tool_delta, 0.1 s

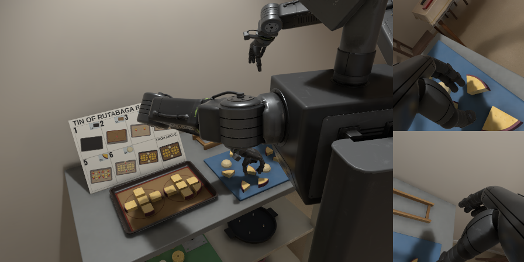R 198 352 1043, 0 100 0, -14 0 99, 81, tips 13 -10 103, 18 89 104, 3 90 105, -11 90 102, -24 88 86. L 173 709 864, -1 100 0, -97 -1 -23, 37, tips 13 -15 105, 20 -64 106, 5 -64 105, -8 -34 55, -18 -33 50. Base. Camera 781, -3 51 86, 100 6 0

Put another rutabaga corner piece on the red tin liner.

R499500500500500500500 L507458506500499510499t500500500i500499500m500500500r500500500l500500500 B500500500
